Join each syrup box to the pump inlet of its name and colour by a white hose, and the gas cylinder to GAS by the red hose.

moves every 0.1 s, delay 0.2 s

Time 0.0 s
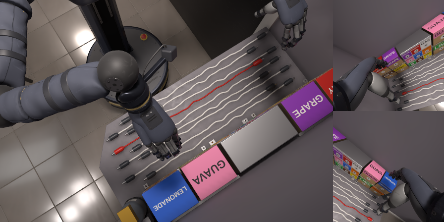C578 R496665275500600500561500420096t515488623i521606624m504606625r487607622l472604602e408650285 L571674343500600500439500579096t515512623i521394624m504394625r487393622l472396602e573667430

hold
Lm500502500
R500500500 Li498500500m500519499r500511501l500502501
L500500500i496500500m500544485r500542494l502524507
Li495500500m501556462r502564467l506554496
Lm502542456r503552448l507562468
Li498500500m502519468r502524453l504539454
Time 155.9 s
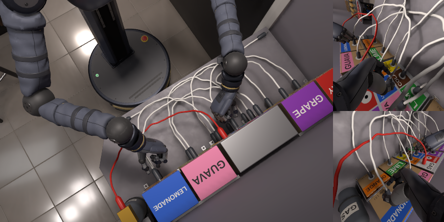C578 R488731252509561421573550547012t515528624i515566625m506544573r490540564l479539558e399712302 L556746295553569451581474552011t515471624i515434625m506457573r490460565l478461558e544715407

Rt500504500i500495500 Lt500497500i500504500
Rt500504500i500495500 Lt500497500i500505500
Rt500504500i501495500 Lt500496500i500505500
Rt500504500i501495500 Lt500496500i501505500
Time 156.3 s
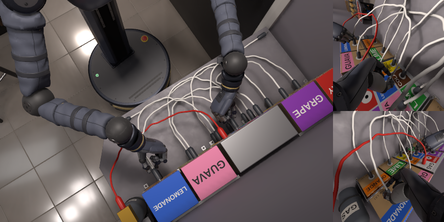C578 R488731251509561421573550547004t515533624i516561626m506544574r490540566l479539559e399712302 L556746295553569451581474552004t515467624i516439625m506457574r490460566l478461559e544715406

Rt499500500i501495500 Lt500498500i500501500
Rt501508497i501492497m500500499 Lt501487495i502514494m500500499r500500499l501500499
Rt502523491i503478490m500500497r500500498l500500498 Lt503473487i505528486m500500497r500500497l501500497
Rt505536481i507467480r500500497 Lt505462478i508538476
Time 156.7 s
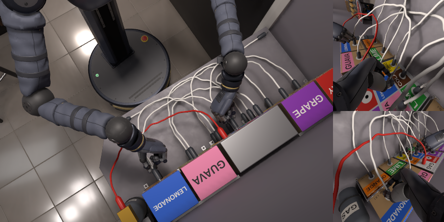C578 R488731252509561421573550547001t515534625i516557626m506544574r490540566l479539559e399712302 L556746295553569451581474552001t515465625i516441626m506457574r490460566l478461559e544715406

Rt505540478i506463476m500500497l501500497 Lt505461478i508538476m500500497r500500497
Rt504536481i502469480m500500497r500500497 Lm500500497r500500497l501499498
R501499499500499500500m500500497r500500497l501501497 Lt505461477i508539475m500500497l501499498
Rt506536480i506468479m500500497 Lt506460476i509540473m500500497r500500497l500499498
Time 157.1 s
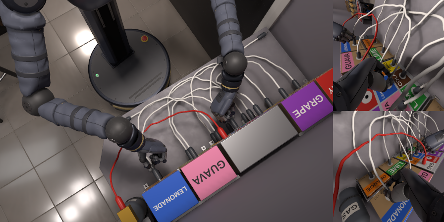C578 R487731252508562422573550547000t514539623i518551624m506544571r490540563l479539557e399712302 L556746295553569451581474552000t516462623i517444625m506456571r490460563l479461556e544715406

Rt506537479i506467478m500500497r500500497l500500498 Li509541473m500500497r500500497l500500498
R503498498t507538478i507466477m500500497l500500498 L501499499t506460475i509541472m500500497l500500498
R503498497t507538477i507465476m500500497r500501497 L502499498m500500497r500499497l500499498
R504497495t507539476i507464475m500500497l500501498 L503499496t506460475m500500497
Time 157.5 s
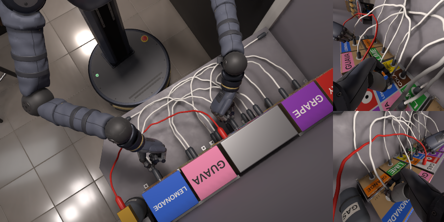C578 R487731252508562422573550547000t514539623i518552624m506544567r490540560l479540554e399712302 L556746295553569451581474552000t516461623i516443625m506456567r490460560l479460553e544715406

R506497492t508540475m500501498 L505499494
R507497488t508541475i508463474m500501498r500501499l500501499 L508498491
R509497484l500501499 L510499487i509542472m500499498r499499499l500499499
R510497480r499501499 L512500484
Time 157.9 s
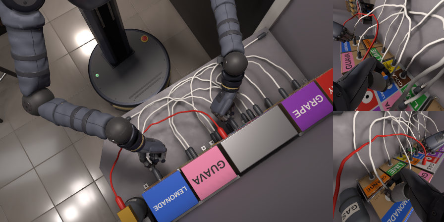C578 R488731252508563422572550548000t514540623i518552624m506545564r490541557l479541552e400712302 L556745295553569451581474552000t516461623i517443625m506456564r490459557l479459552e544714405

R511498477i507462473r499501499 L514500482
R513498475 L516500480r500498499
R513499476i507462473r500501499 L516500479
hold
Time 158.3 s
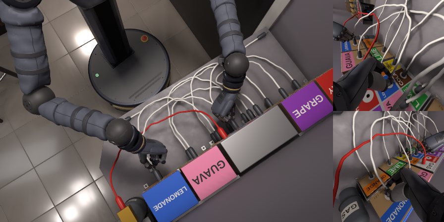C578 R488730250508563423572550548000t515540623i518552624m506545563r490542556l478541551e402711300 L557745294553570452582474552000t517461623i517443625m506455562r490458556l478458551e544712402

R512499477
R510499482 L511500485
R508500487 L508501490
R507500491 L506501494
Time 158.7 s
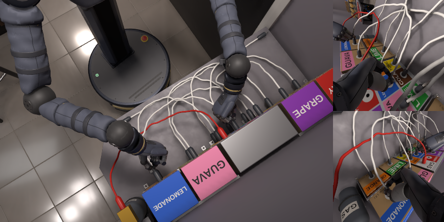C578 R488730250508563423572550549000t515540623i519552624m506545563r490543556l478541551e402711300 L557745293553570452582474551000t518461623i517443625m506455562r490457556l478458551e544712402

R505500493 L504502495
R505500494t507541474 L504501495
hold
hold
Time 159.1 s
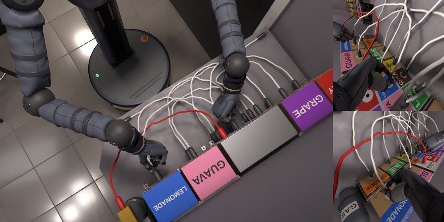C578 R488730250508563422572550548000t514540623i518552624m506545563r490543556l478541551e401711301 L557745294553569451582474552000t518461623i517443625m506455562r490457556l478458551e544713404

R506499494t506537478i505466477m500500501r500500501 L504500496t504464479i508538476m500500501r500500501l500501501
R506497496t503518491i502483491m500499505r500500503l500499501 L503498497t500482492i503521490m500500502r500501502l501502503
R506495499t501495500i499506500m500498508r500498508l501498505 L501495499t498504500i499498499m500501507r500501505l501502506
R506491502t501487501i497515501m500500506r500499506l501498508 L499492501t498512501i498489500m500501510r500502505l501502507
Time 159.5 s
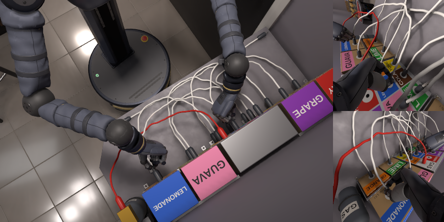C578 R488730250508562422572550548000t514540623i518552624m506545563r490543556l478541551e400711301 L557745294553569451581474552000t517461623i517443625m506455563r490457556l478458551e544713404

R505487507t501485501i496518502m500500506 L496488504t497514501i497488500
R502484514498501499500t500488501i496516501m500500502r500500502e503502502 L494487511i498490501m500501504r500500502l500501503
R492485527498504502500t500496501i499505501m500500502r500500502 L496486526499497500500t499504500i499497500m500500502r500500502
R484484538496508503500i500499500m500500502l500500501 L500484540498493500500r500500502l500500501
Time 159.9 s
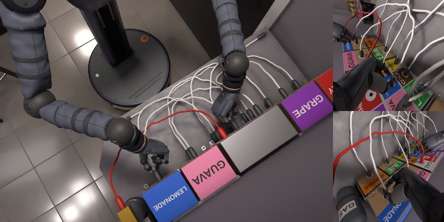C578 R490727252509562422573550547013t515527624i515567625m506544572r490541563l479539559e401711301 L556741295553569451581474552013t515473624i516433625m506456573r490459562l479461558e545714406

R478486542494512504500 L505486547498491501500t500499500i500501500r500500502e504510542
R477491542494514504500t500501500r500499501 L509491549498491501500r500500502e502508544
R480497536495516502500 L513494549498490500500e502505546
R484503529496517498500i500499500r500499501 L514495549498488500500i500501500r500501501e501503547
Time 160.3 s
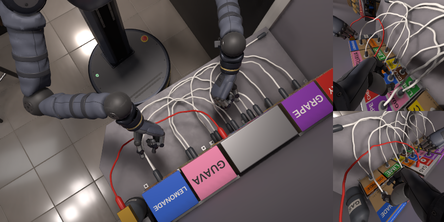C578 R482721268496556417576556534015t515526625i515568625m506544574r490541565l479539560e399714304 L556735312558568455576476561015t515474624i515432625m506457574r490459564l478461560e547717424

R487508522497517495500 L515498545498486501500r500501501e496503544
R490510518497516494500 L515502541497484501500e491504539
R491511515497516493500 L515505535497483500500e487506533
R492512513498516492500 L515507530497482500500
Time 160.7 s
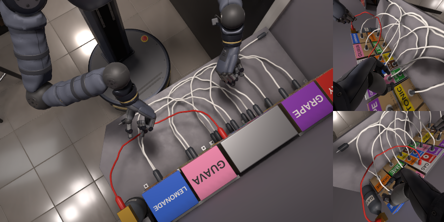C578 R474722280477552418584553511015t515526625i515568625m506544574r490540566l479539560e398720311 L562734333565567464563480575015t515474624i515432625m506457574r490460566l478461560e545719443

R493513511498515492500 L515508526496482501500
R494514511498515492500 L515508525496482501500
R493513511497515492500 L515508526497482500500
R493513511497515492500 L514508527497482500500
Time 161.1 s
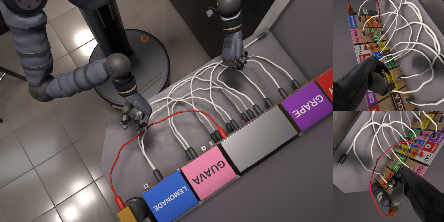C578 R470728285465553423590543489015t515526625i515568625m506544574r490540566l479539560e397726320 L569737347572566478541485590015t515474624i515432625m506457574r490460566l478461560e537722454

R493513512498515491500 L514508526496483500500
R493512511498515491500 L515507526496483500500
R493512511497515492500 L515507526497482501500e475509507
R493513511497515492500 L515508526497482501500e474510504
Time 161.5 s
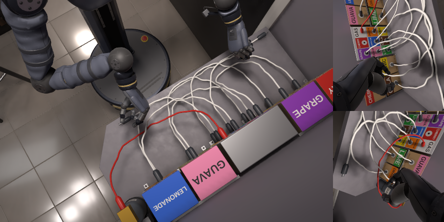C578 R467733291455556430589530467015t515526625i515568625m506544574r490540566l479539560e395730328 L576740359575566494516491598015t515474624i515432625m506457574r490460566l478461560e528725460

R493513511498515491500 L515508526497482500500
R493513511498515491500 L516508526497482500500
R493512511497515492500e501508529 L516508526496482500500
R493512511497515492500e502508535 L515508526496483501500
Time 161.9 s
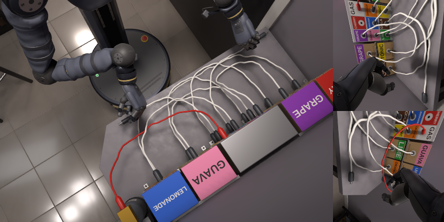C578 R463739296448560440582517446015t515526625i515568625m506544574r490540566l479539560e395733337 L582744371574567511489496599015t515474624i515432625m506457574r490460566l478461560e518729462

R493513511498515492500e501506531 L515507526496483501500
R493515510498515491500e500504523 L516508526497482500500
R493519509497515491500 L517512525497482500500
R494523507497514492500 L517518521497483501500
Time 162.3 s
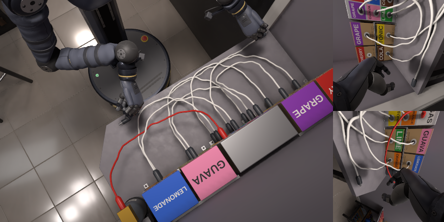C578 R460745301443565450569505428015t515526625i515568625m506544574r490540566l479539560e395736350 L589747384568569525464502593015t515474624i515432625m506457574r490460566l478461560e509731461

R498530502499511494500e499500508 L514527512498488500500
R501535498500507496500e499500499 L511533502499493500500
R503531494 L507531496
R503524494 L504524495
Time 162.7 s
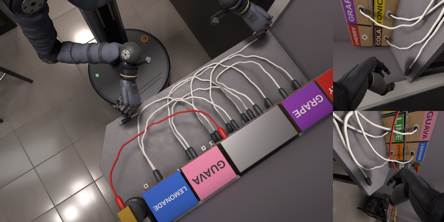C578 R458757303442570459554496416015t515526625i515568625m506544574r490540566l479539560e394736354 L595757391561571536445505583015t515474624i515432625m506457574r490460566l478461560e504734455

R502513497500500500500 L502513497
hold
hold
hold
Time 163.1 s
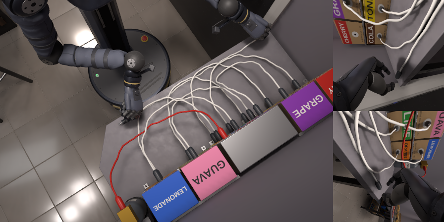C578 R459765301442571460553496415015t515526625i515568625m506544574r490540566l479539560e395736354 L597766390560571537444505583015t515474624i515432625m506457574r490460566l478461560e504734453

R501503498 L500503498
R503508496 L501507496
R505511495499500499500 L502511495499500499500
R505513495 L503513495
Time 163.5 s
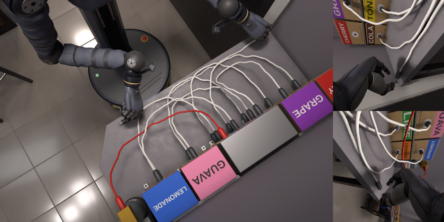C578 R459766301442571460553496416015t515526625i515568625m506544574r490540566l479539560e395736354 L597766389560571537444505583015t515474624i515432625m506457574r490460566l478461560e504735452

R504514496 L502515496
R502515498 L501515498
R501512499 L500512499
R500508500 L500507500
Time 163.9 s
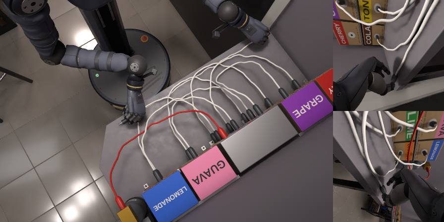C578 R461772299442571459553494415015t515526625i515568625m506544574r490540566l479539560e397736354 L598772387561571536444506582015t515474624i515432625m506457574r490460566l478461560e503735450

R500504500 L499504500
L500503501
R499503500 Lt503501501
Rt504500500 Lt504501501
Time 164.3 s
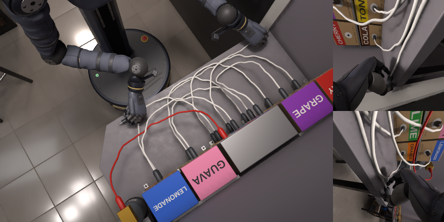C578 R462775299442571459553494416014t512527624i515568625m506544574r490540566l479539560e397736354 L598775387561570536444506583014t512473624i515432625m506457574r490460566l478461560e502735449

Rt504504500i500496500 Lt503497501i500504500
Rt503505500i500495500 Lt503495500
Ri500495500 Li500505500
R500502499t503505500i500494500 Lt503494500i500505500
Rt503505500i501494500 Li500505500
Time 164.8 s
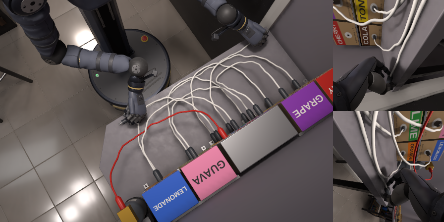C578 R461775299442571459553494415011t512529624i515565626m506544574r490540566l479539560e397736354 L598775387561570536444506583010t512471624i515436625m506457574r490460566l478461560e502735449

Rt503505500i501493500 Lt503495500i501505500
Rt503505500i501492499 Lt503497499i500502499
Rt503505499i501492498 L500502500t504488496i502511496m500500499r500500499l501500499
Rt504514495i503483493m500500497r500500498l500500498 Lt504479493i503519492m500500497r500500497l501500497
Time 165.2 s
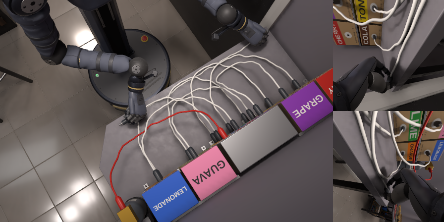C578 R462775299443571459553494416006t512532625i515562627m506544574r490540566l479539560e397736354 L598775387561570536444506583006t512469625i515439626m506457574r490460566l478461560e502735449

Rt505523491i505475489r500500497l501500497 Lt505474490i504525489
R499501501t505526490i505474488m500500497 L499500500m500500497r500500497
R498491506m500500497r500500497l501501497 L495490503i504524490m500500497r500500497l501500497
R497479510501499501500m500500497r500500497 L491479507501501501500m500500497
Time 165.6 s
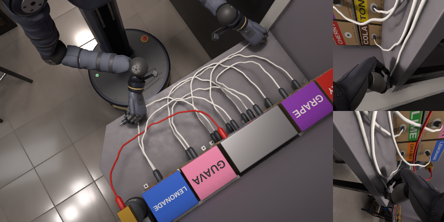C578 R462775299443571459553494416004t513533624i515559626m506544572r490540564l479539558e397736354 L598774387562570536444507583003t513466624i518440625m506456571r490460563l479461557e502735449

R497466513500497501500t504519494i503482493m500500497l500500498e493498500 L490462509501503500500t508480493i499521491m500500497r500500497
R496459516500495502500t503512496i502488496m500500497r500500497l500500498e492498499 L488453510502505500500t508487496i501514495m500500497r500500497l500500498
R498456516501492503500t503513496i502487496m500500497l500500498e496499498 L488450510503506500500t507488497i502512496m500500497l500500498
R503457513501490505500t503516495i503484495m500500497r500501497l500501498e502500496 L490450508503506500500t504485495i502514495m500500497r500499498l500499498
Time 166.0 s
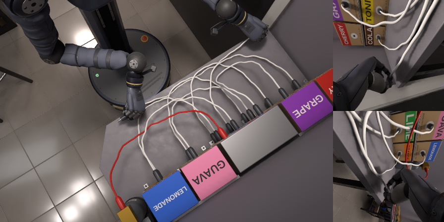C578 R461764303443570457556495417004t513533624i516559626m506544568r490540561l479540555e394736354 L594763390562570535446505584004t512467624i516440625m507456568r490460560l479461554e503733457

R513464504501488506500t502519494i503482493m500500497l500501498e511500490 L497451498504508499500t502482494i503517494m500500497
R522474496501486506500t502517495i503483494m500500497r500501498l500501498e518501484 L505455486505510499500t501479492i503519492m500499498r499499499l500499499
R529482490502485506500t502514496i502486495r500501498e522500481 L515464473505512499500t501482494i503517494m500499498r499499499l500499499
R533487486502485506500t502513496i502488496m500501498l500501499 L522472464505512499500t501484495i503515495
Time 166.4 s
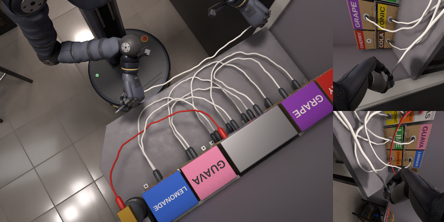C578 R464747307446567449569500428004t514533624i516559626m507544565r490541558l479541552e398736350 L591741391567567531456501590004t515467624i516440625m507456564r491459558l479460552e513730462

R534489484501485506500r499501499 L524476461505512499500t501488496i502512496r500499499l500499499
R532490485501485506500t502514495i502487495r499502500 L523477462505512499500t501485495i502515494r500499499
R532489485502485506500t502517495i502484494 L520480467505514499500t502483494i503518493
R532489486502484506500t502519494i502481493r500501500 L517485473506516499500t502480493i503520492r500498499
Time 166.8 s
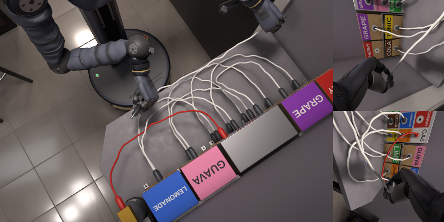C578 R478741301452563439583509445005t514532624i516560626m507545563r490542556l478542551e408735342 L601729375573564524473494596005t514467624i516440625m507455563r490459557l478459551e533725451

R532488488501484506500t503521493i503479492 L513491479506517499500t503477492i504522491
R533489491501485506500t503523491i504477490 L510494484506517499500t503475490i504524489
R533489495502485505500t504525490i505474489 L508497488506517498500
R534489500502484505500i502474488 L507498490506517498500
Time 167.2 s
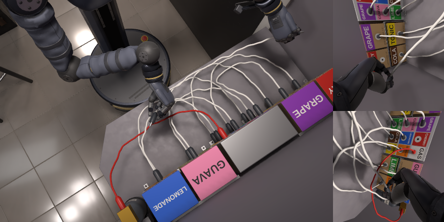C578 R493736295462560430592519466004t513533624i516560626m507545562r490543556l478542551e419732334 L608723364578561512496485599004t513466624i519440625m507455562r490457556l478459551e545718448

R534489503501484506500t507524491 L506499490506517499500t507477491
R534489506501485506500t508521492i502477490 L506499491506517499500t507479492i503522491
R534489507502485506500t509524490i503474488 L506500492507517499500t508476491i504524489
R535489507502484506500t508521492i502478490 L506500492507517499500t506479492i503521491
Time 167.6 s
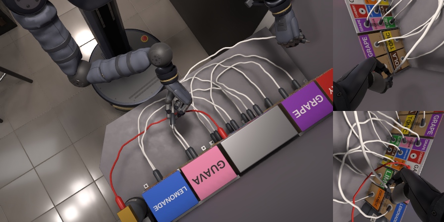C578 R508731295473558423595528488003t511534624i518559626m507545562r490543556l478542551e430728329 L612722359581559498521475595004t511466624i516441625m507455562r490457556l478459551e552711450

R535489507502484506500t506519493i504481492 L506500491506517498500t506477491i504522490
R534489507502485505500t504522492i504478491 L506501490506517498500t505476491i505524490
R535489507502485505500t503524491i504476490e525481488 L507501490507517499500t504482494i503517493
R535490506501484506500t503525490i503475489e524474479 L508502489507517499500t503485495i502514495
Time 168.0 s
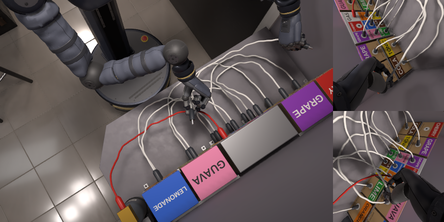C578 R524726298486559420592537511004t515533624i517560626m507545562r490543556l478542551e442722327 L614722354580558483543465583004t513467624i516441625m507455562r490457556l478459551e558704449

R536493502501484506500e522469475 L509505487507517499500t503488496i502512496
R537497499502485506500e522467476 L510508485507517499500t503489497i502511496
R536502494502487505500e520466479 L511510483506515498500t502489497
R533507490502489504500e517468483 L512512482505514498500
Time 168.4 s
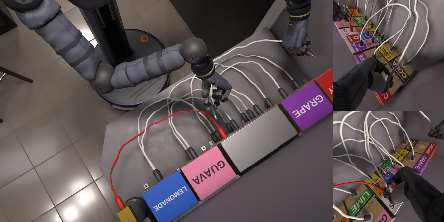C578 R541723300499559419583545532004t515533624i516560626m507545562r490543556l478542551e452709317 L618724349575559470561456566005t514467624i516440625m507455562r490457556l478459551e562700442

R527508490502491503500e514473487 L510512484505511499500
R519507492501493502500e510480491 L507510487504508499500
R510503495e505489496 L503505493502505499500
Rt502522492i504477491
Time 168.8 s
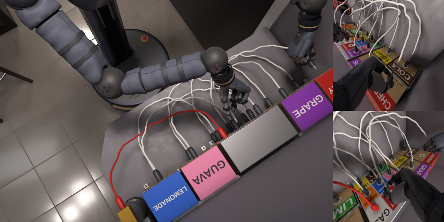C578 R554725297507561421574550545004t515533624i516560626m507545562r490543556l478542551e459697312 L623730341569561461571451549005t514468624i516440625m507455562r490457556l478459551e564698432

R499500501t501519493i503480492
Rt500512497i502487496r500500499
Rt501511497
Ri502487496 Lt500488497
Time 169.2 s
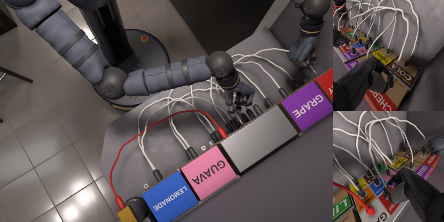C578 R556726296509561421573550547004t514533624i515560626m507545562r490543556l478542551e460696312 L623730340568561459573450547005t514468624i516440625m507455562r490457556l478459551e564698431

Rt501512496
L500499500
hold
hold
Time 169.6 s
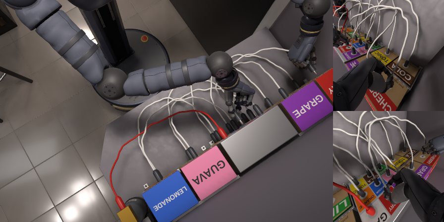C578 R556726296509561421573550547005t514533624i515560626m507545562r490543556l478542551e460696312 L623730340568561459573450547005t513467624i516440625m507455562r490457556l478459551e564698431

hold
hold
hold
hold
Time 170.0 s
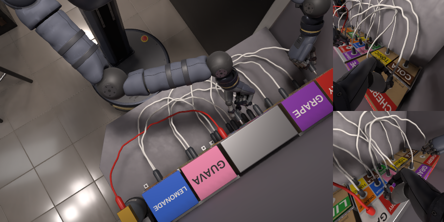C578 R556726296509561421573550547005t514533624i515560626m507545562r490543556l478542551e460696312 L623730340568561459573450547005t513467624i516440625m507455562r490457556l478459551e564698431

hold
hold
R501502498 L501502499
R502504496e500495496 L502503498
R502503496e500492494 L503503498
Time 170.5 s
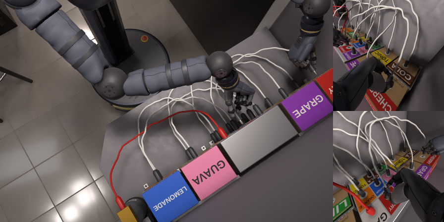C578 R556726296509561421573550547005t514533624i515560626m507545562r490543556l478542551e460696312 L623730340568561459573450547005t513467624i516440625m507455562r490457556l478459551e564698431

R501500496e500493495 L502502498
R502499497e501495497 L502501497
R502498497 L502499496
L502498496
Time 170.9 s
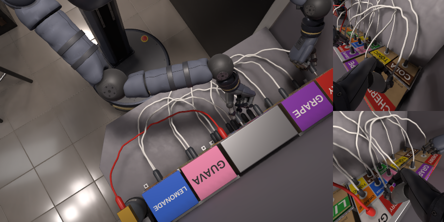C578 R557727294509561421573550546005t514533624i515560626m507545562r490543556l478542551e460693310 L625732339568561459573450547005t513467624i516440625m507455562r490457556l478459551e564698429

Rt499512497 L501499496
Rt500514495i503484494
Rt500517495i503481493
Rt501519493i504479492
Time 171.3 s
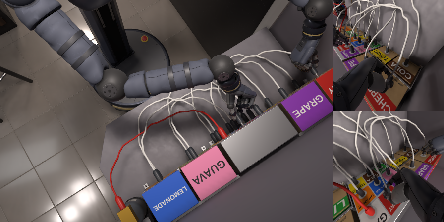C578 R557727294509561421573550547005t514533624i515560626m507545562r490543556l478542551e460693310 L625731337568561459573450547005t513467624i516440625m507455562r490457556l478459551e564697427

Rt500512496i502487495
Rt500514496i502485495
Lt500489496
Rt501517494i503482493
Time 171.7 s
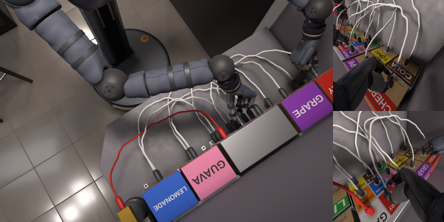C578 R557727294509561421573550546005t513533624i517559626m507545562r490543556l478542551e460693310 L625731337568561459573450547005t513467624i516440625m507455562r490457556l478459551e564697427

Rt502520493i504480492
Rt502521492i504479491
Rt501515495i502484494l500500499
R501500499t501516495i501483494 L500499499
